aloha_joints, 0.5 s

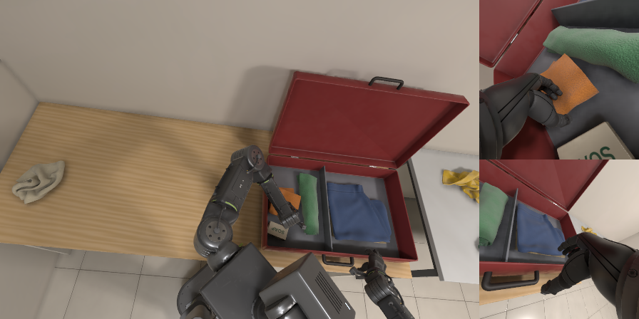R joints 105 62 -127 128 33 -51 83, 484 -209 987, 10 2 -99, 98 16 10, 71, tips 13 -2 105, 18 81 105, 3 81 105, -11 81 102, -23 82 89. L joints 79 30 -122 109 39 -76 130, 441 126 827, -11 -7 -99, -86 -50 13, 41, tips 13 -15 105, 18 -69 105, 3 -68 106, -10 -63 102, -23 -65 92. Torso joints 788. Base. Camera -13 129 1965, 38 26 -89, 74 -66 12
[1.372, 0.525, -2.138, 1.907, 0.673, -1.323, 2.270, 0.51, 0.013, -0.015, 0.105, 0.018, -0.069, 0.105, 0.003, -0.068, 0.106, -0.010, -0.063, 0.102, -0.023, -0.065, 0.092, 1.829, 1.077, -2.220, 2.232, 0.572, -0.888, 1.445, 0.87, 0.013, -0.002, 0.105, 0.018, 0.081, 0.105, 0.003, 0.081, 0.105, -0.011, 0.081, 0.102, -0.023, 0.082, 0.089, 0.788, 0.000, 0.000, 0.000]

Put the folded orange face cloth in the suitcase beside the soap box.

[1.534, 0.527, -2.205, 2.024, 0.737, -1.366, 2.322, 0.50, 0.013, -0.013, 0.105, 0.018, -0.065, 0.105, 0.004, -0.066, 0.106, -0.010, -0.067, 0.102, -0.023, -0.067, 0.092, 1.834, 1.078, -2.219, 2.235, 0.579, -0.890, 1.441, 0.87, 0.013, -0.002, 0.105, 0.018, 0.081, 0.105, 0.003, 0.082, 0.105, -0.011, 0.081, 0.102, -0.023, 0.082, 0.089, 0.786, 0.000, 0.000, 0.000]
